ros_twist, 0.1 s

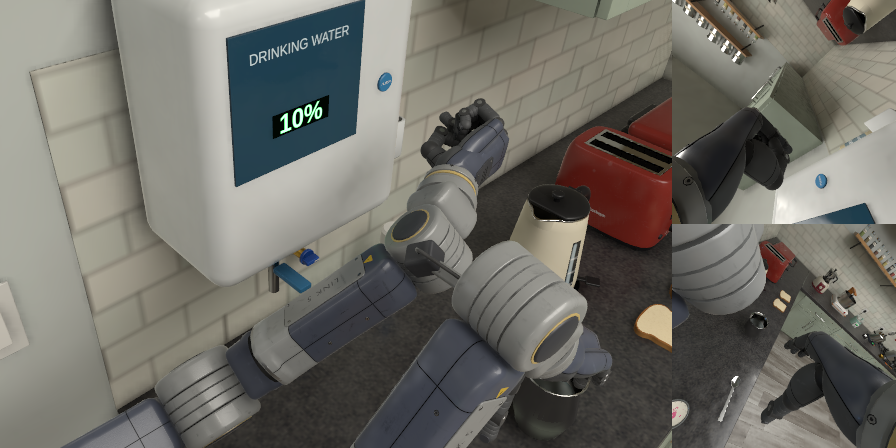R 575 -97 419, 0 0 -100, 100 0 0, 96, tips 15 -12 123, 21 106 124, 4 106 125, -13 107 122, -28 104 102. L 760 171 550, 44 89 16, -89 45 -5, 0, tips 21 -44 80, 17 -47 124, 6 -44 75, -10 -40 66, -22 -38 60. Camera 142 -247 932, 57 56 -60, 72 -69 4

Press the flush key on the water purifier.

right_twist: {linear: {x: 0.002, y: 0.008, z: -0.001}, angular: {x: 0.00, y: 0.00, z: 0.00}}
right_gripper: {position: 0.096}
right_thumb: {thumb_x: 0.000, thumb_y: 0.000, thumb_z: 0.000}
right_index: {index_x: 0.000, index_y: 0.000, index_z: 0.000}
right_middle: {middle_x: 0.000, middle_y: 0.000, middle_z: 0.000}
right_ring: {ring_x: 0.000, ring_y: 0.000, ring_z: 0.000}
right_little: {little_x: 0.000, little_y: 0.000, little_z: 0.000}
left_twist: {linear: {x: -0.005, y: 0.005, z: -0.004}, angular: {x: 0.00, y: 0.00, z: 0.00}}
left_gripper: {position: 0.000}
left_thumb: {thumb_x: 0.000, thumb_y: 0.000, thumb_z: 0.000}
left_index: {index_x: 0.000, index_y: 0.000, index_z: 0.000}
left_middle: {middle_x: 0.000, middle_y: 0.000, middle_z: 0.000}
left_ring: {ring_x: 0.000, ring_y: 0.000, ring_z: 0.000}
left_little: {little_x: 0.000, little_y: 0.000, little_z: 0.000}
